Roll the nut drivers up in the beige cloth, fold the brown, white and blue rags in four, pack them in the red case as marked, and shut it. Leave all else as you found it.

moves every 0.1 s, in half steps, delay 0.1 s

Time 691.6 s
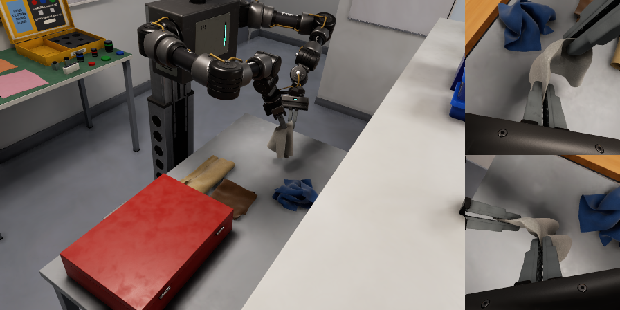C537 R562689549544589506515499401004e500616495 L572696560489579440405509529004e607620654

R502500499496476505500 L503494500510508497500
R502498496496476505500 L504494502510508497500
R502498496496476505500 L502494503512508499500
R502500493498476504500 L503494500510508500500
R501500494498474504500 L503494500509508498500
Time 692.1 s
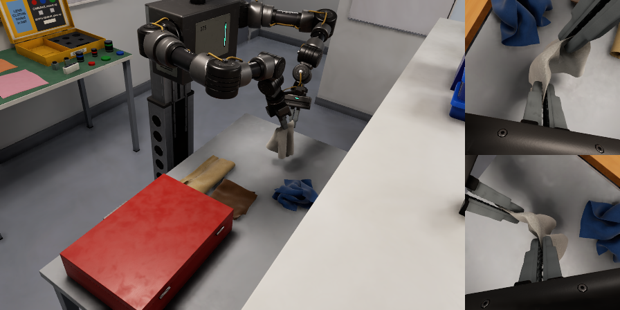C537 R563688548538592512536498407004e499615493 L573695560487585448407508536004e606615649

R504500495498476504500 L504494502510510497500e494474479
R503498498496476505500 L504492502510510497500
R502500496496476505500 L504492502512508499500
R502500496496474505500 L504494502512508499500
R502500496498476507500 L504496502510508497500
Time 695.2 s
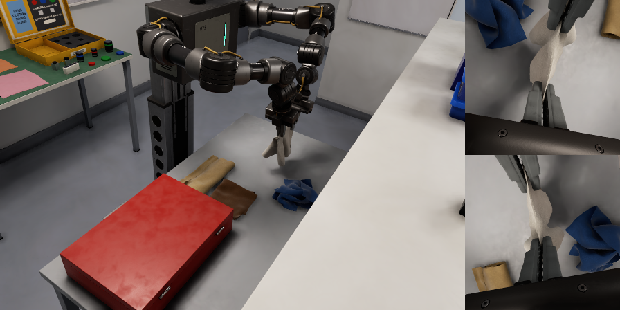C537 R557689534515596523583500444004e494609490 L568692551483595474417500556004e597604624

R470500453 L471504454
R472502453 L473504458
R476504458 L477504462
R480504463500500500500 L481504464
R485504464e472494483 L488506467
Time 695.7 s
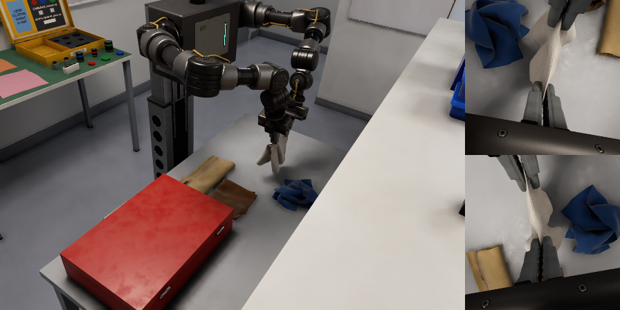C537 R550689523515596523583500444004e485609483 L562693541483595474417500556004e590605613

R489508466499500498500 L490510467499500498500e477504470
R495512464498500497500 L495514466499500496500
R499516466498500497500 L500516467
R502520469498502497500 L503518470498500497500
R505520476 L506518478
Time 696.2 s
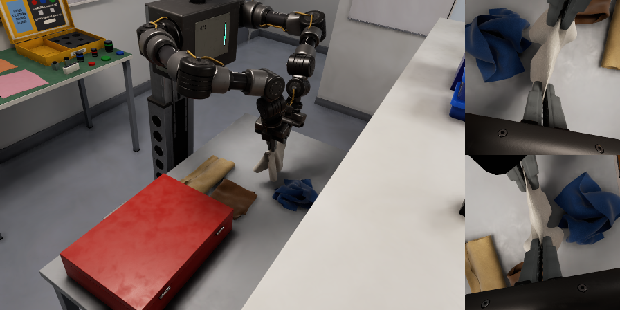C537 R548692513517596522583498444004e479609480 L559696531484595474417502556004e584607605

R506518485498500497500 L508520487498498497500
R507518492498500497500 L507520492498498497500
R505518496498500497500 L505518496498500497500
R505520496498500497500 L505518496498500497500
R505520496 L505518496498500497500
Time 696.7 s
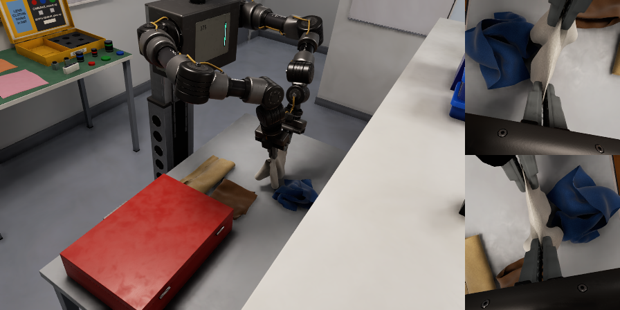C537 R549697510519596521582495444004e479613480 L561701527487595472417505555004e582611603

R503518498498500497500 L503520498498500497500
R500518500 L501518502
R497518502498502497500 L498518504498500497500
R494516505498502497500 L495516504
R491516504498500497500 L494516505498500497500
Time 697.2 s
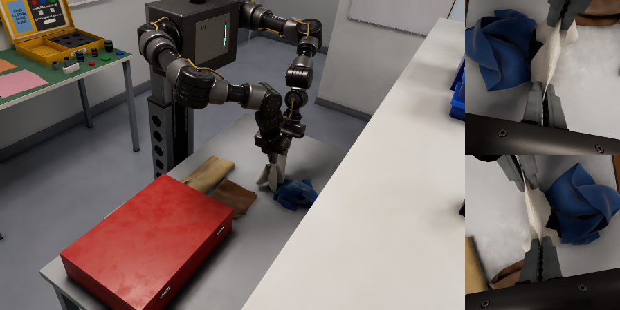C537 R549702509522596519582493443004e479616479 L561706527489595470417508555004e582614602

R488516507 L492516506
R488516507498500497500 L490516507498498497500
R487514510 L489516508498498497500
R486514511496502495500 L487514510496500495500
R483514510496500495500 L486512511496500495500
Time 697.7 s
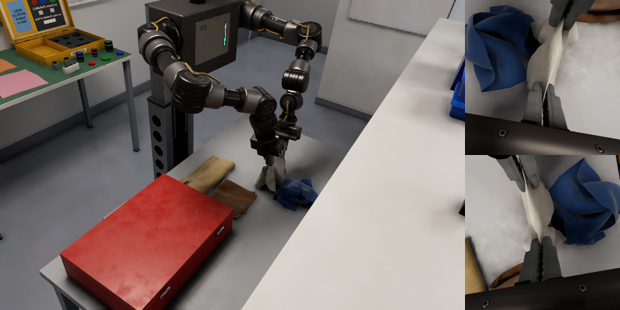C537 R547706511524596517582490443004e476619478 L559710528491594468417510554004e582617603

R480514513496500495500 L482512513496500495500
R478514514496500495500 L481514514498498494500
R476514515495502494500 L479514516498498494500
R476514515 L478514514496500495500
R476516515496500495500 L478514514496500495500
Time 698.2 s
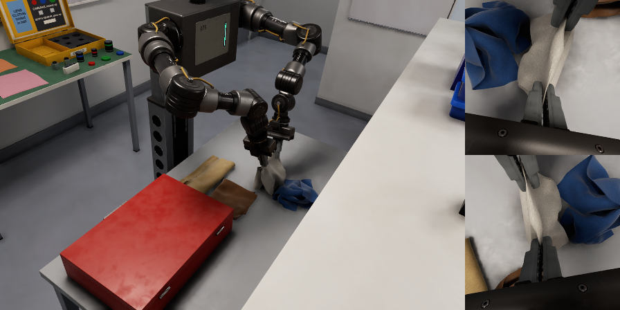C537 R542710514529595514580484443004e472623477 L555714531496594466417516553004e583619603

R476516515496500495500 L479516516496500495500
R476520515495500494500 L479518516496498495500
R475522516497502492500 L479520516495498494500
R475524516498502494500e485516496 L476522515497500492500
R473524518496500495500 L476522515498500494500
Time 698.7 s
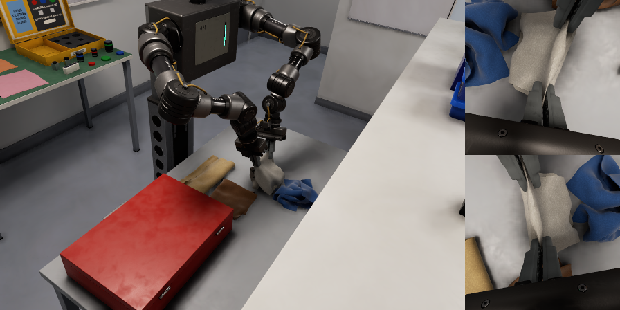C537 R536715518534594510579478443004e467627475 L549718535501593462417522552004e582623603

R475526516496500495500 L478524517496498495500
R475526516495500494500 L479524516496498495500
R475526516495502494500 L478524517495500494500
R475526516495502494500 L479520516495500494500
R475526516496502495500 L479520516495498494500
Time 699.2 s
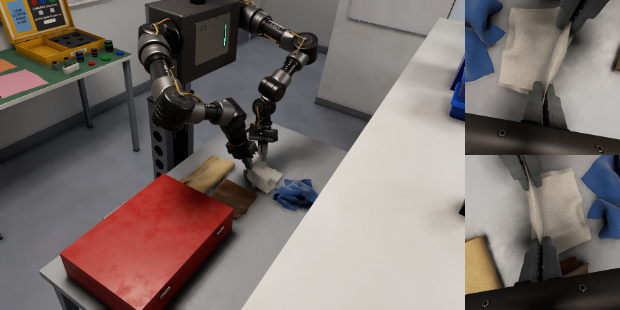C537 R530721523538592507577472443004e464633475 L543724539505591459418527550004e580628601

R476526515496500495500 L481520514496498495500
R476526515496500495500 L482520513496498495500
R476528515496500495500 L481518514498500494500
R478526514496500495500 L482516513497500492500e482512486
R481522512495502494500 L486514511495498494500e483510488
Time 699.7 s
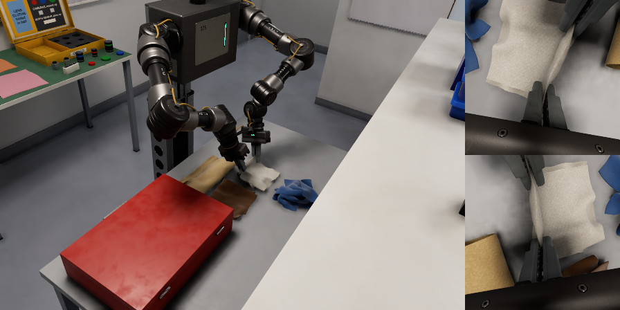C537 R524728527542590504576467443004e459641476 L538729542510589457419533548004e577633600

R486516508496502495500 L490510507496498495500
R491510504498500497500
L500502503499500498500
hold
hold
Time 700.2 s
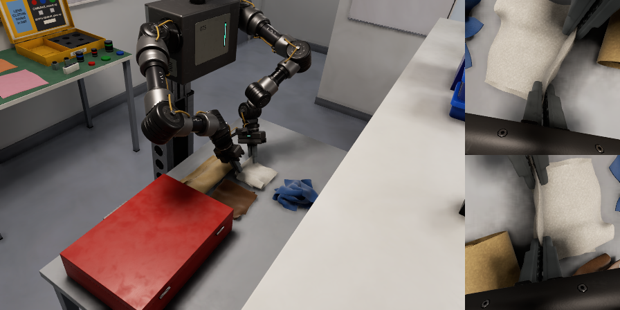C537 R521731529546589502574463444004e456646476 L536731543513588454420537547004e574634598

hold
R499500498500500500510 L503498500500500500510
R499500498500500500514 L503498500500500500516
R498500501 L501498502
R500498503498500501515 L498496501502500499521
hold
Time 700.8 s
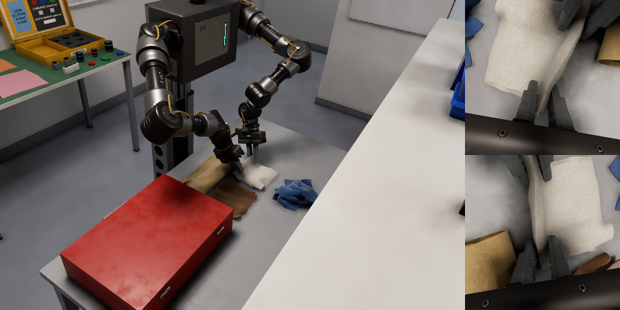C537 R521731529546589502574463444018e455646476 L536732544514588454420537547020e575634598

R501496502500500500509 L500494500500500500510
R500494503 L498494501
R498488501 L497488502
R488470501501498502500 L494470512500500503500
R479452498504496502504 L490450523499500506504
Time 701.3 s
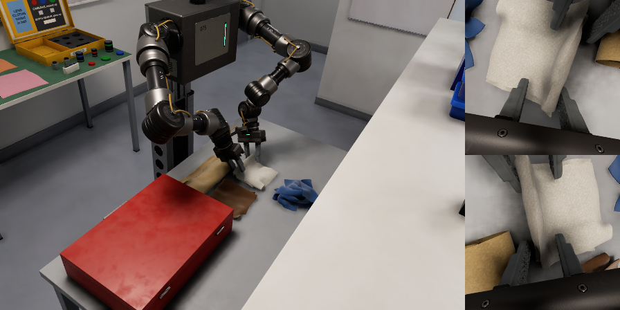C537 R520730529546589502574463444036e456645476 L536730544514588454420537547039e574633597

R472434496504494502500e483442480 L491434534499502506500
R470430490503494500500e474436479 L494430539500502507500
R480440483500488497500 L506442535498502511500
R494454475498480494504 L516456531496504515503
R508462464494474492500 L522466529495506516500
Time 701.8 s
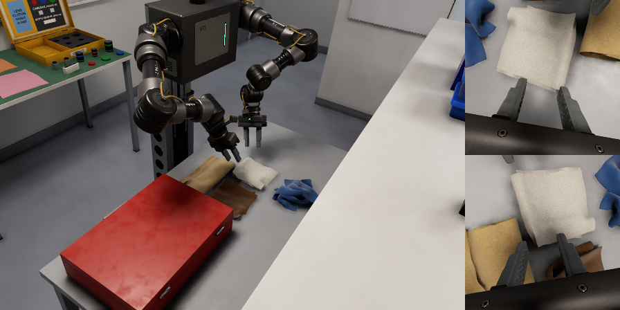C537 R514715527546589506577464447040e450632472 L534715552508588453418532548043e581622602

R518466457493474490500 L527468530493506518500
R526470451493474490500 L530470533494504519500
R530472447496474491504 L531472532494504519500
R536476445496474491500 L531476532493504518500
R536480445496476491500 L533482530493504518503
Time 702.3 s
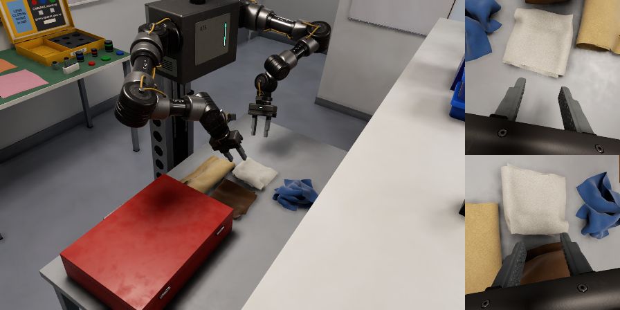C537 R518708517550586512583457466048e438627470 L540708559494586450416523550046e597621623

R540486450493476490500 L533486530493506518500
R540490453493476490500 L534488529493506518505
R543498458492476486500 L533490528493504518500
R548502457491476482503e504502499 L535492526494504515500
R551510454492476479500 L536494525492504513500e514508582
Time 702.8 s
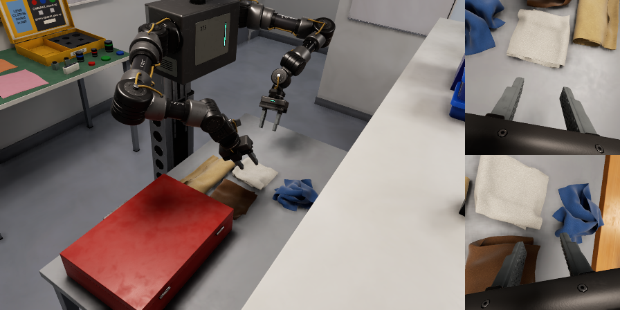C537 R529704503554582520584447489048e436626469 L549703567478580445416513552051e606624647

R554512452492478479500 L538494524491502514504e508508577
R555518454492478479500 L539496526491502514500e504506572
R555520456490478480500 L538496524491504514500e503508570
R551520462490478480500 L534496522491504514500
R545520464492478479500 L532496519492504516504
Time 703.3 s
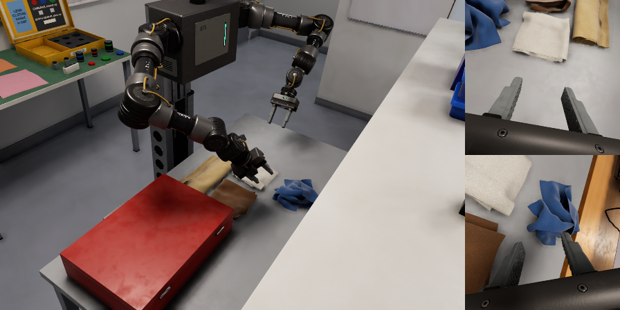C537 R542707492563573526573433511051e442629470 L559702573467573440416506554055e608626666

R535516474492478479500 L522496513494504515500
R526512481490478480500 L516496508492502513500
R514508489493486488500
R505502496
hold
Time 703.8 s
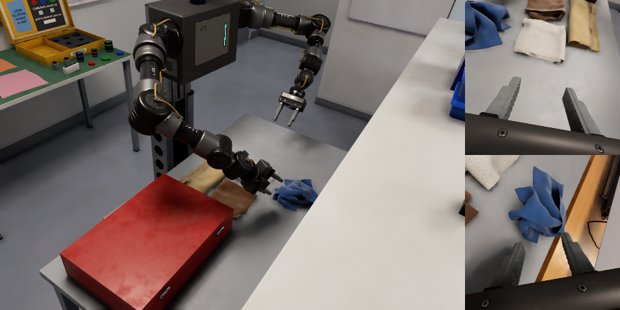C537 R551711486569565533559424528051e448635472 L564701576458565437417500556059e607628676

L500500500
hold
R509502498502500499496
R524504495502502499500
R538508491502502499497
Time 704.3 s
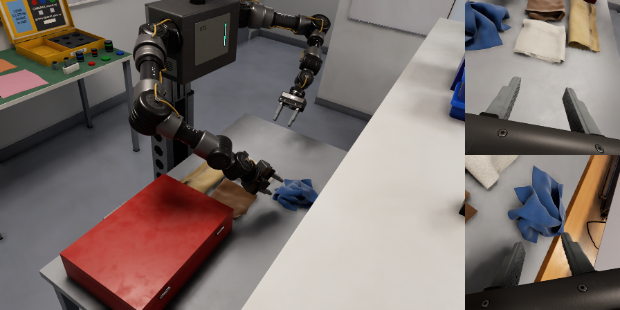C537 R551711485569564533558423528048e448635472 L565701576458565437417500556059e607629676

R550510487500502497500
R559510486500502497500
R561510484500504497500
R552510486502504499495
R540508490500502497500
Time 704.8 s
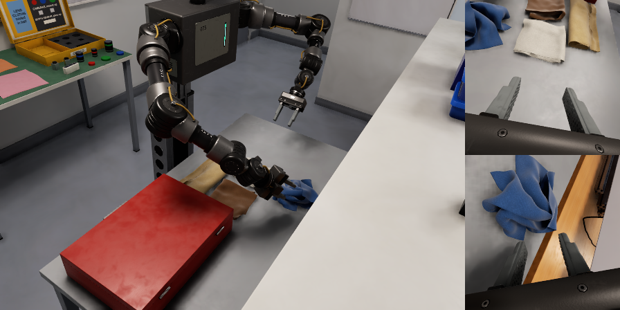C537 R564714482571562533557422526045e460639475 L565701576458565437417500556059e607628676

R525504494500502497500
R512500496
hold
hold
hold
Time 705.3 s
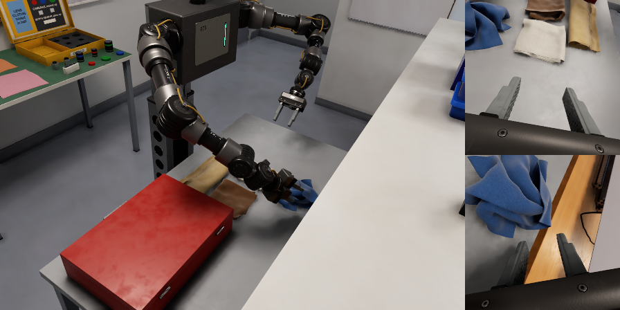C537 R570715480572561532556421525040e466641478 L565701576458565437417500556059e607628676

R501504504508504501495
R503506510518508501490
R506510515523510500500
R508512517523510500486
R509514518523510500500
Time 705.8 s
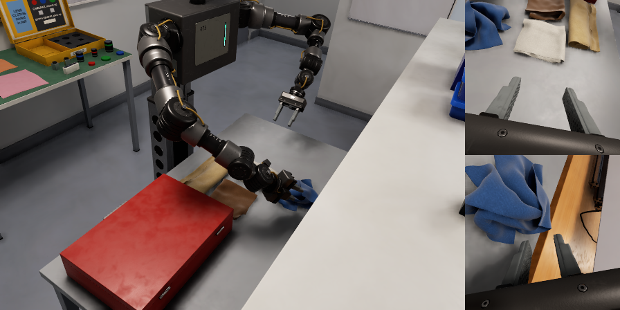C537 R571716482573558535557419514030e466644479 L565701576458565437417500556059e607628676

R509514518523510500495
R509512518523510500500
R510512517522510499500
R512512516514508499500
R515512516
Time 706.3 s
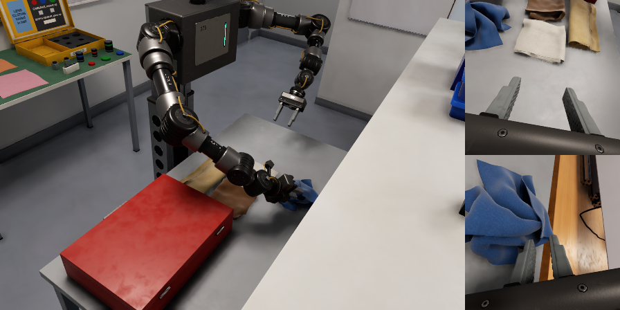C537 R573719486576551539558419493020e467651482 L565701576458565437417500556059e607628676

R517512512
R520514510
R520512510
R519512508
R518510507
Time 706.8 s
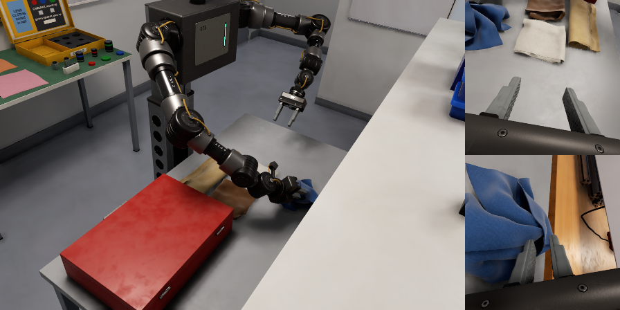C537 R577722489577550539558419490020e472655485 L565701576458565437417500556059e607628676

R514506505
hold
hold
R499500498
hold
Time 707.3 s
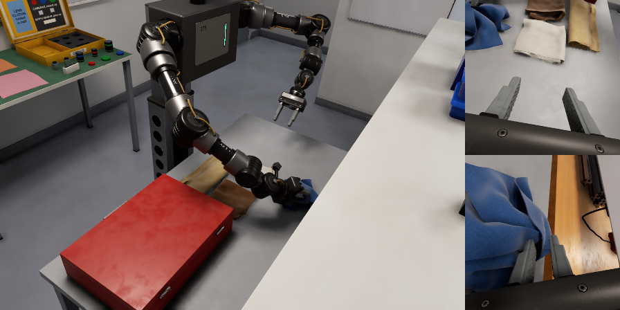C537 R581724491577550539558419490020e475656487 L565701576458565437417500556059e607628676

hold
R500500500500500500493
hold
hold
hold
R500500500500500500495
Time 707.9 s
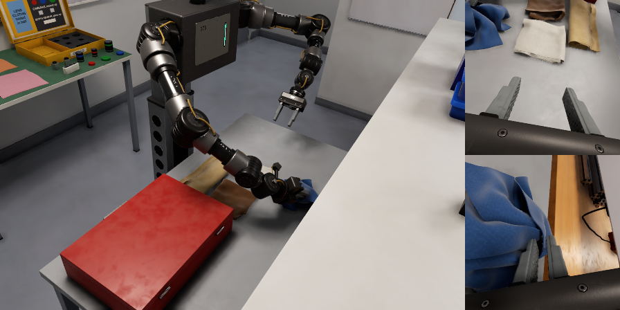C537 R581724491577550539558419490013e475656487 L565701576458565437417500556059e607628676

hold
hold
hold
R500500500500500500495
hold
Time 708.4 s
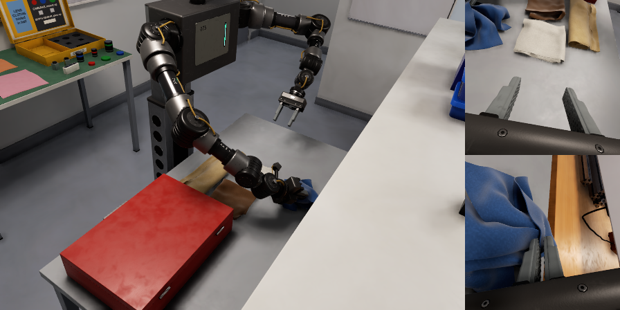C537 R581724491577550539558419490002e475656487 L565701576458565437417500556059e607628676

hold
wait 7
R498488501
R498474504
R498462504
R498456507500498500500
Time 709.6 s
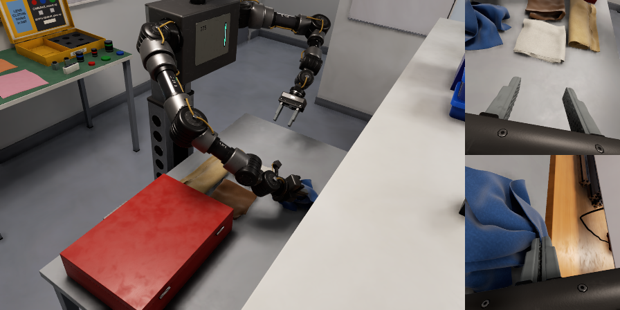C537 R580721491577550539558419490002e474654486 L565701576458565437417500556059e607628676

R498454507
R498454511
R498452514496498505500
R497454520494496512500e501446482
R496452525491494514500
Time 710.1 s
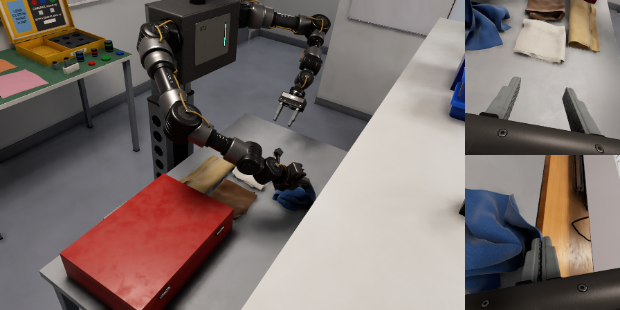C537 R580709494576552539560420492002e470648481 L565701576458565437417500556059e607629676

R494454532490494517500
R494456535490494517500
R494460535490494517500
R494468529490494517500
R497476522492494516500
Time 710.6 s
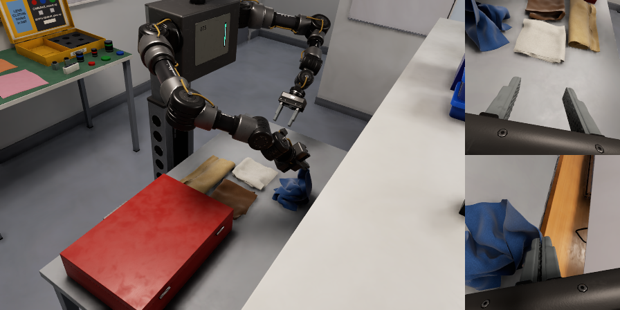C537 R579698502565566538571429501002e472634478 L565701576458565437417500556059e607629676

R498488511494496509500
hold
hold
hold
hold
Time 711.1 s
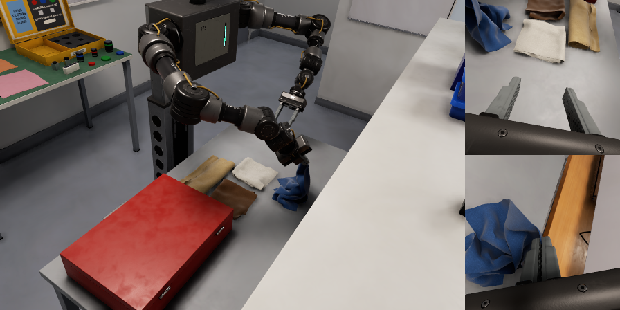C537 R578696504561570537574433505002e475628479 L565701576458565437417500556059e607629676

hold
hold
hold
hold
R501484504501504504500 L501500504497502502500
R506466511504506509500 L504500509495502504497
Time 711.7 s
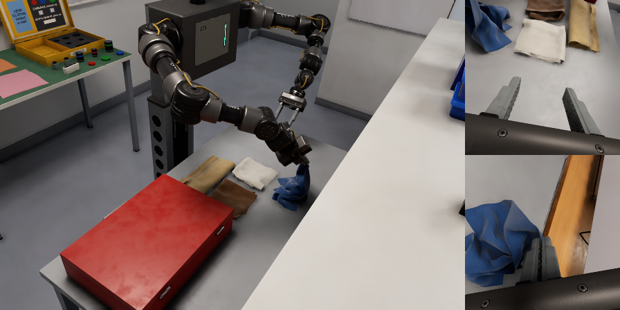C537 R578696504561570537574433505002e475628479 L565701576458565437417500556059e607629676

R512450516504508509500 L508500514495500504500
R514444519504508509500 L509500516495500504500
R514438522503508510500 L510500517494500505500
R515436524506506511500 L510500517494500505500
R516438525506508511500 L509500518495500504500
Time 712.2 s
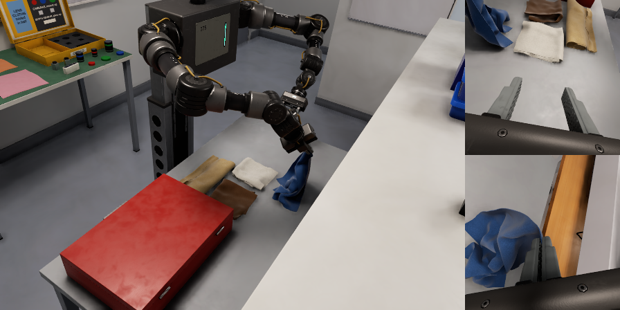C537 R581684507558574535579439498002e479621480 L566701580455560434417500556056e606630681

R516440525506508511500 L510498517495500504497
R517444530506508511500 L510498517494500505500
R516448531507510512500 L510498517494500505500
R517452532505512514500 L510498517492500503500
R518450534505512514500e537456530 L511496514491500504500
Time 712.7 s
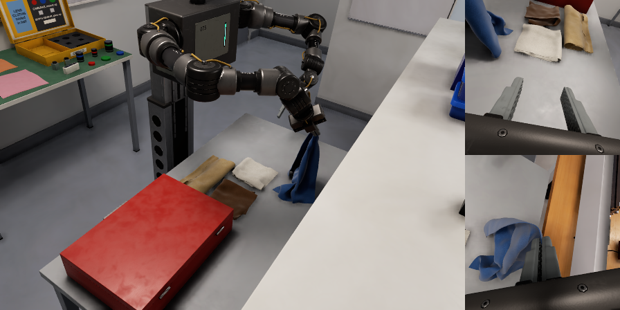C537 R585670514553577535584447489002e486612484 L569701584453555431417499556053e605631688

R518454537506510515500e536458531 L511498514492500506500
R517454540508510514500e534458532 L510498517494500505500
R517456542508512514500e536466535 L510498517494500505497
R516458541507512512500e534468535 L510496517492500506500
R512460539505512514500 L509498516492500506500
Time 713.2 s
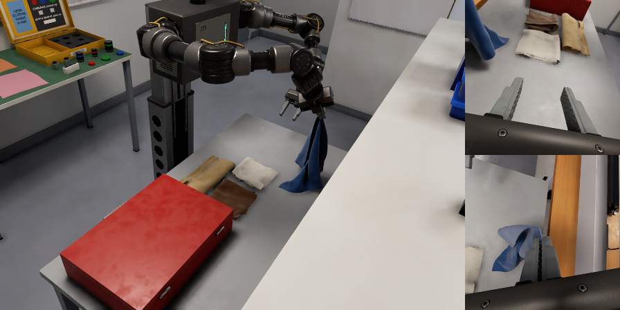C537 R590658524547581535588459477002e495601492 L572700588451549428417500556051e603632693

R509462536505510514500 L512498516491500504500
R506464538508510514500 L512496519492500506500
R501464542508512514500 L513496520490500507497
R495464546508512514500 L514496522489500508500
R487464550506512515500 L515498524488500507500
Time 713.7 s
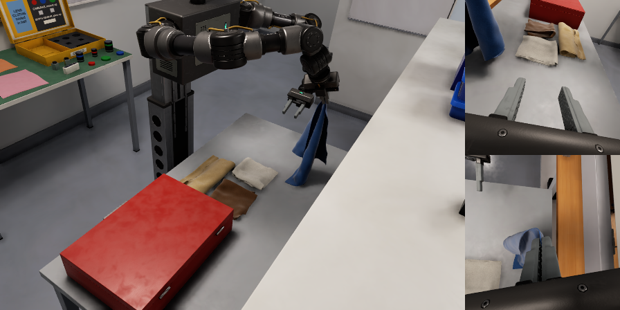C537 R592649533541584535590470467002e502594500 L575699592449542425417500556047e601634699

R481466552506512515500 L514496522488500507500
R476470551508512514500 L514496522489500508497
R472478543508512514500e499480508 L513496518489500508500
R470486537508512514500e496478505 L511498514490500507500
R467494532506508511500e492486496 L508498511492500506500
